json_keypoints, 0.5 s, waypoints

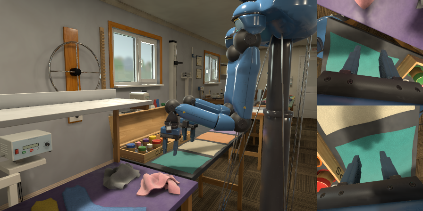R 353 8 97, 1 3 -100, -90 44 0, 43. L 420 248 94, 5 0 -100, 99 -14 5, 42. Base. Camera 236 1239 441, 23 -97 -12, -97 -23 -1
{"right": {"points": [351.8, 4.9, 217.2, 381.2, -5.9, 97.1, 324.6, 22.1, 97.3]}, "left": {"points": [413.6, 247.9, 213.8, 450.8, 244.0, 95.6, 389.0, 252.8, 92.4]}, "base": [0.0, 0.0, 0.000]}

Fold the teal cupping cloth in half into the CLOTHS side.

{"right": {"points": [342.3, 15.7, 188.8, 371.5, 3.9, 68.8, 312.9, 27.7, 68.8]}, "left": {"points": [416.6, 203.3, 187.7, 446.3, 191.7, 67.9, 388.1, 214.4, 67.5]}, "base": [0.0, 0.1, 0.000]}
